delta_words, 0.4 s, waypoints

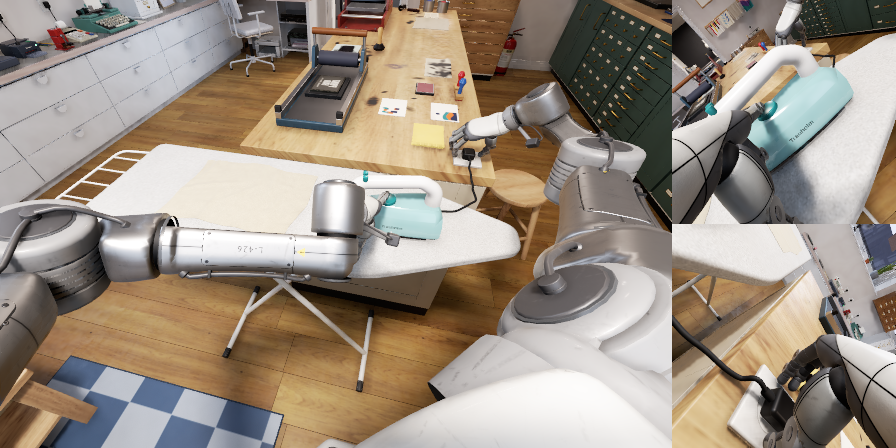R 409 504 785, 8 92 38, -97 -1 23, 59, tips 12 13 134, 25 88 136, 6 88 135, -11 90 131. L 64 490 422, 3 100 7, -37 8 -93, 82, tips 11 -2 134, 30 -164 92, 5 -38 78, -10 -36 73. Camera 1412, 0 72 69, 100 0 0

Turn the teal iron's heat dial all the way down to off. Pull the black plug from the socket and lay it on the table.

R right 2 down 3 away 1 tipaway 0 open 1t500500500i501501499m500500500r500500500 L left 13 up 21 near 17 tipaway 0 close 4t500500500i499509513m500500500r500500500
